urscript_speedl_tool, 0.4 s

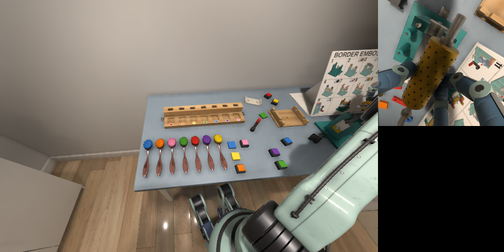R 706 324 367, 3 100 0, -7 0 100, 21, tips 0 -43 146, 7 3 146, -4 3 147. Base. Camera 508, 0 80 60, 100 0 0

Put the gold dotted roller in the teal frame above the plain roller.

speedl(in_tool([-0.047, -0.034, 0.091, 0.00, -0.01, 0.02]), a=5)
rq_move(218)
set_thumb([0.000, 0.000, 0.000])
set_index([0.000, 0.000, 0.000])
set_middle([0.000, 0.000, 0.000])
set_base([0.000, 0.000, 0.000])
